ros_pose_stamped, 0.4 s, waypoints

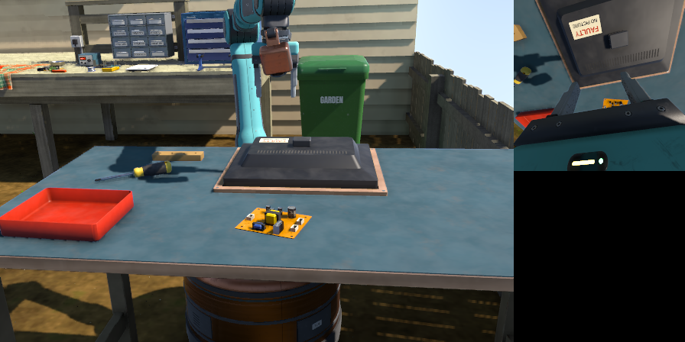R 401 105 1072, 1 -1 -100, 1 100 -1, 75. Base. Camera 1615 212 1296, -93 -13 -33, -12 99 -4
pose: {position: {x: 0.4014, y: 0.1050, z: 1.0718}, orientation: {x: 0.004, y: 1.000, z: -0.004, w: 0.003}}
gripper: {position: 0.0750}
base: {forward: 0.0000, left: 0.0000, turn_left: 0.000}

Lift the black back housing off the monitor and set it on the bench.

pose: {position: {x: 0.3534, y: 0.1709, z: 1.0745}, orientation: {x: 0.004, y: 1.000, z: 0.001, w: 0.000}}
